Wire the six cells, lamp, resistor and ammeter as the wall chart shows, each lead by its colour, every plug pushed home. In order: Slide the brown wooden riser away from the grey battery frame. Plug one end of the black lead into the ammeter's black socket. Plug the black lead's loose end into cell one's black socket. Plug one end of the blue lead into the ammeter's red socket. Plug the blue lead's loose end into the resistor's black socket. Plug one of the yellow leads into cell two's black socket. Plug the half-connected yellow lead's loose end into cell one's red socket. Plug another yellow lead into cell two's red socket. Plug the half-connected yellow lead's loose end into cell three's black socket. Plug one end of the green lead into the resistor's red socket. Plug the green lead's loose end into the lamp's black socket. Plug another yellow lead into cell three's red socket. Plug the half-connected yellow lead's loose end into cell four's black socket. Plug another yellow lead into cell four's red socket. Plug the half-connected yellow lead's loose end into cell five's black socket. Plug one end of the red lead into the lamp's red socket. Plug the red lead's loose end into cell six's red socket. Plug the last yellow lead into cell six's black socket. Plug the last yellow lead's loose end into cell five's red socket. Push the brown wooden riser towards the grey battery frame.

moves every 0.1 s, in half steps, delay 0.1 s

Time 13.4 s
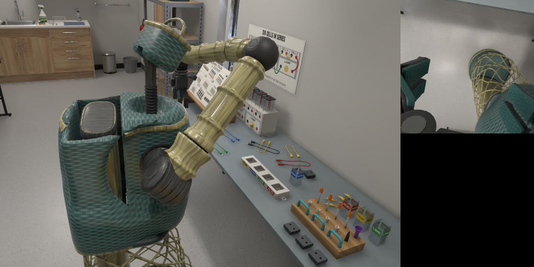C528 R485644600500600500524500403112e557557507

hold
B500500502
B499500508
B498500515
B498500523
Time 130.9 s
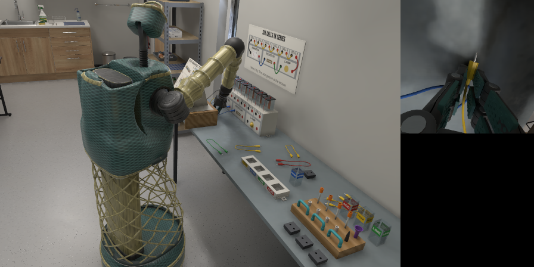C528 R542729772471595514404473489012e555589681

R524438500499490499500e507474474
R517436505497478497500
R508438512497466494500
R497440521497454492500
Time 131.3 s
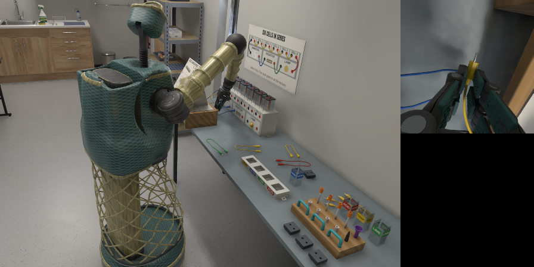C528 R546716773471595510406474477012e556583676

R490444529497446489500
R485454538498442487500e473506530
R481462545499440489500
R478474551499440489500
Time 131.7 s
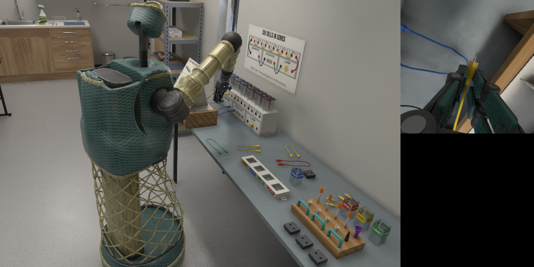C528 R544704780478598497422481441012e550582680

R473482556502442489500
R469490561504444487500
R469496564505444488500e461536546
R470500565507444490500e467540543
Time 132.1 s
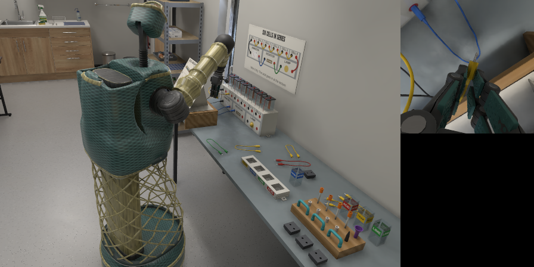C528 R538700793490599490454487412012e541587689

R476500565507446490500e468538538
R483500560508444491500
R493500558510442492500
R511502550510446492500
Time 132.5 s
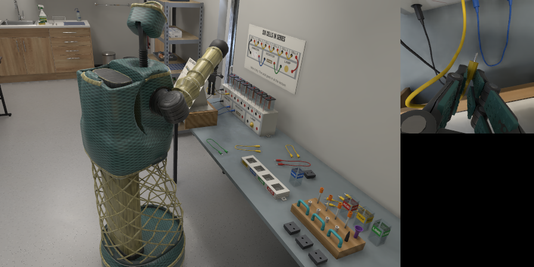C528 R533700807500600493495493400012e534596698

R529502540510452492500
R545502528510458495500
R555500523508464497500
R552504520507478498500
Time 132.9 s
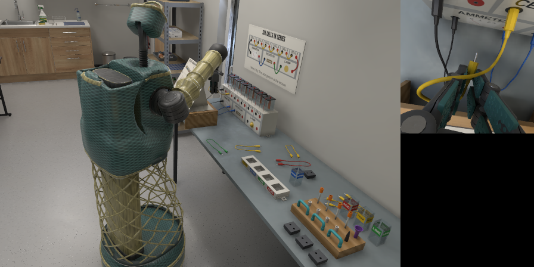C528 R540701815506600500530498405012e534602701

R543508515504490498500e519530503
R524504509
hold
hold
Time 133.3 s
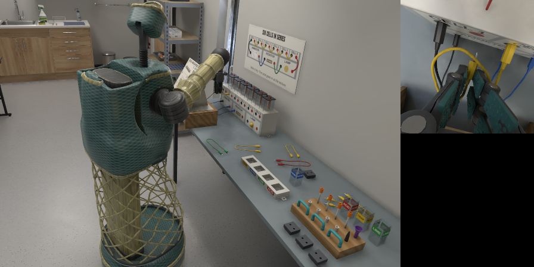C528 R548702818506600503538500407012e538608701

hold
hold
R506504508499500499500
R513504515500498497500
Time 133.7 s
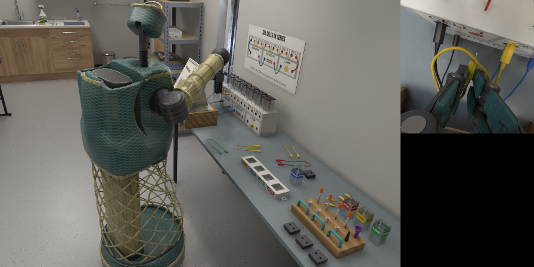C528 R548702818506600503538500407012e538608701

R515506516501498496500
R515504513
R512500511
R512498508
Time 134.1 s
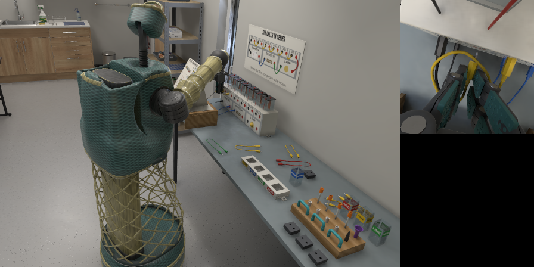C528 R551702821508600503538500408012e536612704

R514500505
R514500505
R513502504
hold
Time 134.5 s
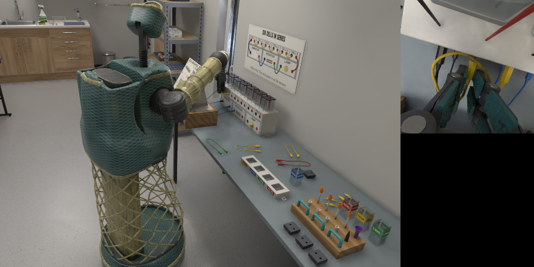C528 R553702823508600503538500408012e535615705

hold
hold
R510502504
R519502506
R523502507
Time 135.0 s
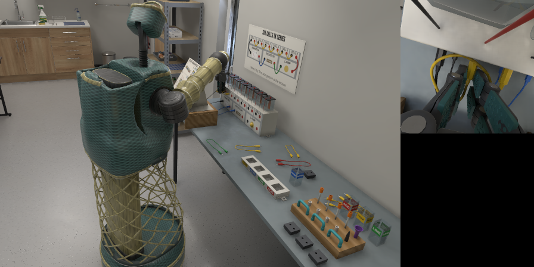C528 R554702823508600503539500408012e535616705

R526502510
R520504508504500493500
R517506505505500488500
R510504504503498494500
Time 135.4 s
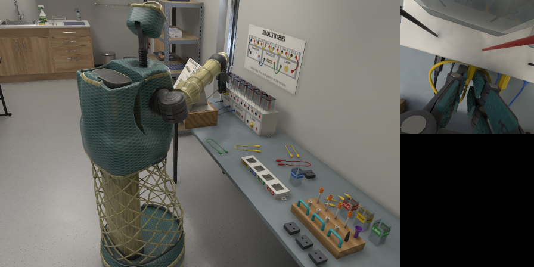C528 R555702824508600503538499408012e534618706

R506500503500500503500
R504500501
hold
hold
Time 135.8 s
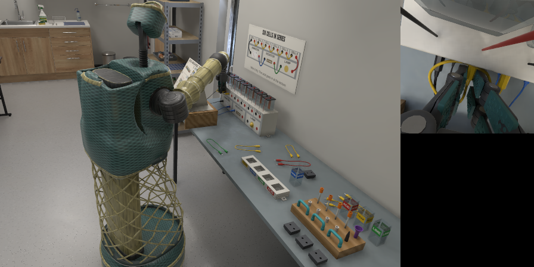C528 R555702824509600503538500408012e535617705

R504502501500500500516
hold
hold
hold
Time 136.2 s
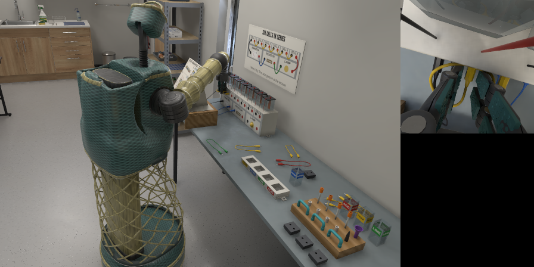C528 R556702824508600503538500408028e535617705

R497494500
R497486500
R499486499
R499492499
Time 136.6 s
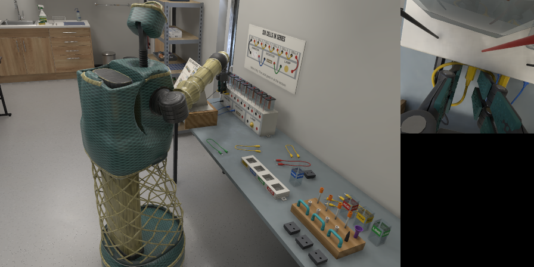C528 R556701824509600503538500408028e535617705

hold
R503498500
hold
hold
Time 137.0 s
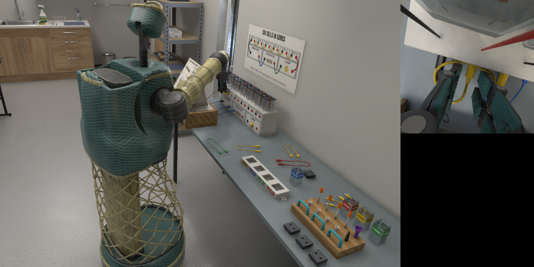C528 R556700824508600503538500408028e535616705

hold
R493478496
R488456492500500500504
R489448485500502500500e509458484
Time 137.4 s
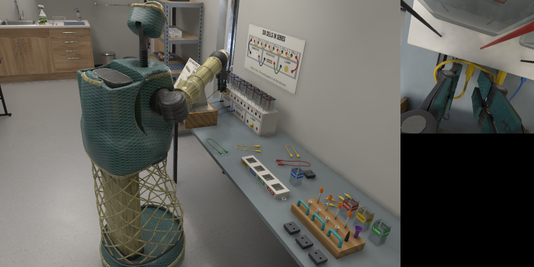C528 R555697823509600504538500408028e535614705

R495460473500504500500
R511476456500510500500
R524488435499516501500
R533494414499520501500
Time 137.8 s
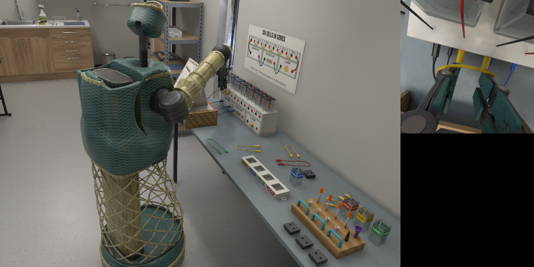C528 R555690816509600503533500406032e538603699

R538496399499524501500e550428430
R543496390499526501500e549430425
R549494387497528500500e540432426
R548490384497528500500e533434428
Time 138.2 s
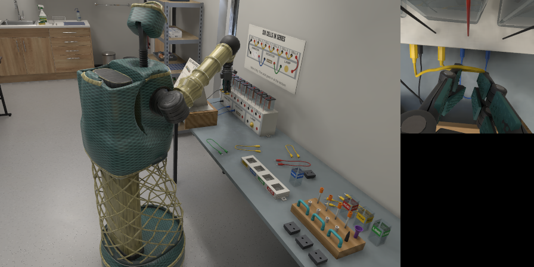C528 R563691795508600502516501401026e549587684

R544492386497528500500e528440428
R551496384496530499500e525446428
R569484362494534497500e523438421
R500490492501500499493 B500500499
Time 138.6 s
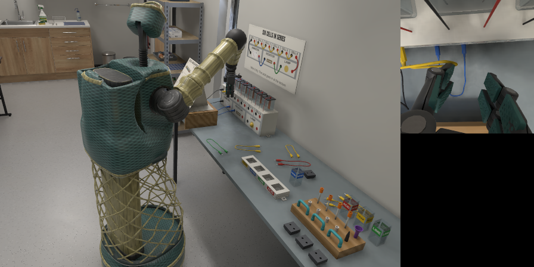C528 R566693782505600503505502400051e556577671

hold
hold
hold
R515490478496508496504
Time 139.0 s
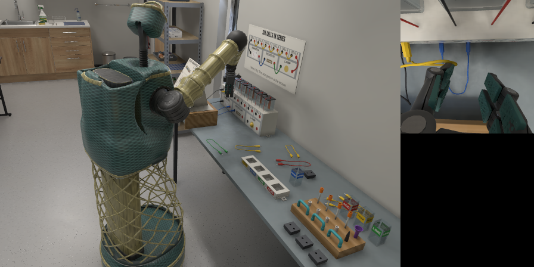C528 R565693782503600505508504400050e556578672

R513490482
hold
R511490485
R508490485497508494500
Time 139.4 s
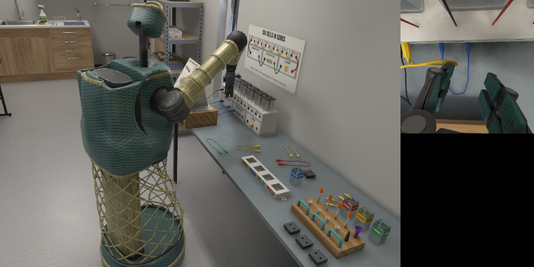C528 R565693783503600504508504400050e556579672

R509492487
R511494488
R509494490
hold
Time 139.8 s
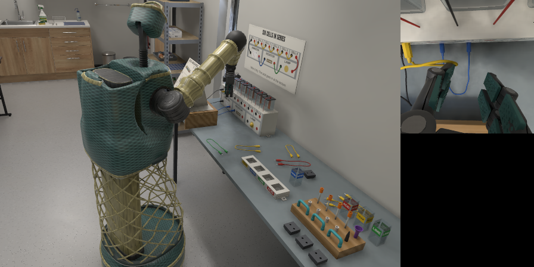C528 R565693783504600504507504400049e555579673

R508494488
R508494491498506496510
R503490503497502497500
R497484519496496496500
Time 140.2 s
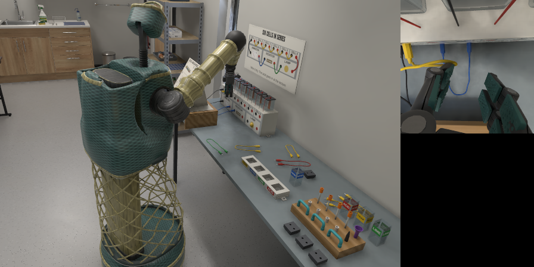C528 R565693783504600504507504400059e555579674

R490484534496492496500
R484488545496490496500e480524533
R481488548496488496490
R482486546497486497500
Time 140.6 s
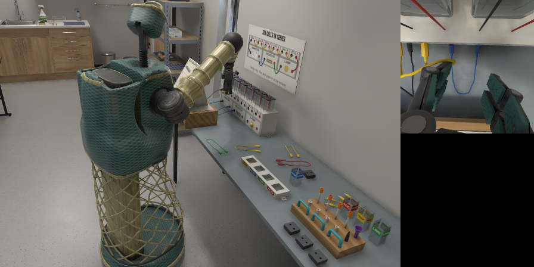C528 R563690791506600501514500401059e552582679

R482478543499486499500
R482474540499488499500
R485470538500488500500
R483468536501486499500
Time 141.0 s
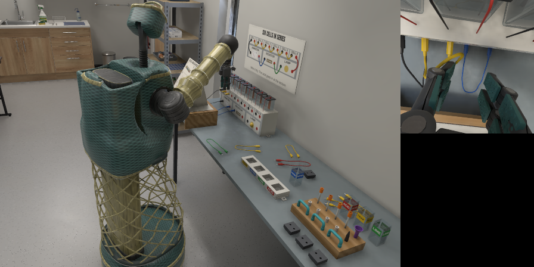C528 R558685801507600500524499403049e546587686

R485464532501488499500
R486460528500490500500e489508512
R492458520500492500500
R496458513500494500500
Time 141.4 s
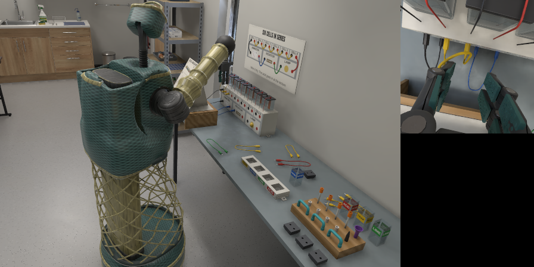C528 R555676807507600501533499405049e543589690

R496458507501496501500
R495460506
R497472503500498500500
hold
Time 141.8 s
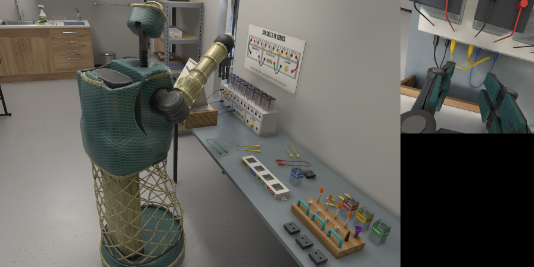C528 R554668809507600502535499406049e541587690

hold
hold
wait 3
R499500499
hold
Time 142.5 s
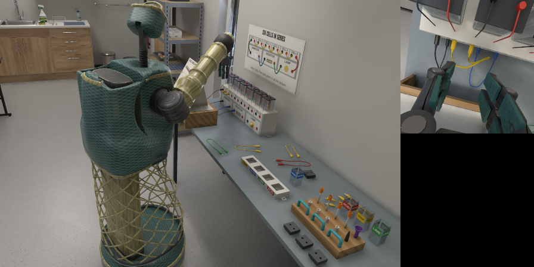C528 R554667809506600501536499407049e540587690

hold
R508498480500504500483
R518498457500510500500
R528496431500518500500e534454445
